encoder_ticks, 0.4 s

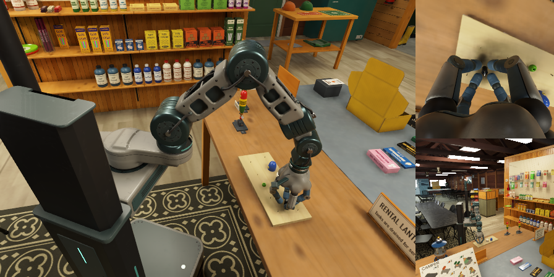R joints 80 -2 39 106 0 36 -86, 173 -540 814, 0 1 -100, 99 15 0, 24, tips 0 -22 157, 21 0 157, 0 21 157, -21 0 157. Torso joints 590. Base. Camera -453 -452 1505, 76 25 -60, 33 -94 2
2955,2021,2490,3253,2049,2452,1068,24,0,-22,157,21,0,157,0,21,157,-21,0,157,590,0,0,2048

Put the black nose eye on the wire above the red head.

2955,2021,2490,3253,2049,2453,1068,9,0,-13,158,13,0,158,0,14,157,-13,0,157,590,0,0,2048
